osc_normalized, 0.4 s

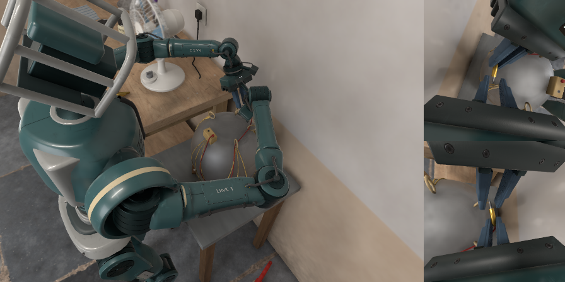R 583 21 332, 34 43 -84, 89 16 44, 10. L 575 67 340, 7 -42 -90, -99 -11 -3, 22. Base. Camera -4 -539 1118, 38 51 -77, 83 -56 4

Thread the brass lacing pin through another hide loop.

[0.040, 0.007, -0.028, -0.170, 0.153, 0.246, 1.00, -0.077, 0.092, 0.004, -0.181, 0.211, 0.262, 0.59, 0.000, 0.000, 0.000]
